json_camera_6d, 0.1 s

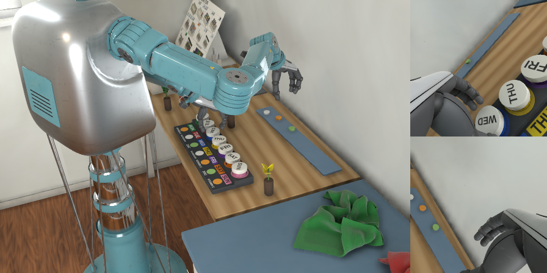R 259 -143 1620, 8 85 52, 78 -38 50, 54, tips 15 12 125, 21 81 125, 4 81 125. L 28 -34 1807, 8 85 52, -98 17 -13, 53, tips 15 -12 124, 22 -80 125, 4 -80 125. Base. Camera 983, -8 -85 -52
{"right": {"position": [0.259, -0.143, 1.620], "rotation": [-0.625, -0.364, 0.691, 0.777, -0.379, 0.503], "gripper": 0.054, "thumb": [0.015, 0.012, 0.125], "index": [0.021, 0.081, 0.125], "middle": [0.004, 0.081, 0.125]}, "left": {"position": [0.028, -0.034, 1.807], "rotation": [0.205, 0.495, -0.845, -0.975, 0.174, -0.135], "gripper": 0.053, "thumb": [0.015, -0.012, 0.124], "index": [0.022, -0.080, 0.125], "middle": [0.004, -0.080, 0.125]}, "base": [0.000, 0.000, 0.000]}

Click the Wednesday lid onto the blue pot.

{"right": {"position": [0.259, -0.143, 1.620], "rotation": [-0.625, -0.364, 0.691, 0.777, -0.380, 0.502], "gripper": 0.054, "thumb": [0.015, 0.012, 0.125], "index": [0.021, 0.082, 0.125], "middle": [0.004, 0.081, 0.125]}, "left": {"position": [0.018, -0.039, 1.801], "rotation": [0.205, 0.495, -0.844, -0.976, 0.172, -0.136], "gripper": 0.054, "thumb": [0.015, -0.011, 0.124], "index": [0.021, -0.081, 0.125], "middle": [0.004, -0.081, 0.125]}, "base": [0.000, 0.000, 0.000]}
